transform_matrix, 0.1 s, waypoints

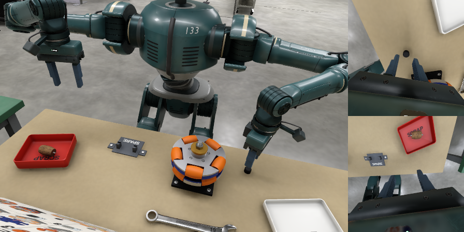R 326 -263 1021, 0 0 -100, 17 -99 0, 58. L 320 310 859, 0 -1 -100, 91 -41 0, 36. Base. Camera 837 174 1369, -78 -17 -61, -25 97 5
right matrix: 0.986 0.167 0.001 0.326 0.167 -0.986 0.002 -0.263 0.001 -0.002 -1.000 1.021; gripper: 0.058
left matrix: 0.413 0.911 -0.001 0.320 0.911 -0.413 -0.006 0.310 -0.006 0.002 -1.000 0.859; gripper: 0.036
base: 0.000 0.000 0.000

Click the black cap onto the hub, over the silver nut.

right matrix: 0.986 0.167 0.001 0.326 0.167 -0.986 0.002 -0.262 0.001 -0.002 -1.000 1.021
left matrix: 0.365 0.931 0.001 0.320 0.931 -0.365 -0.006 0.310 -0.005 0.003 -1.000 0.852
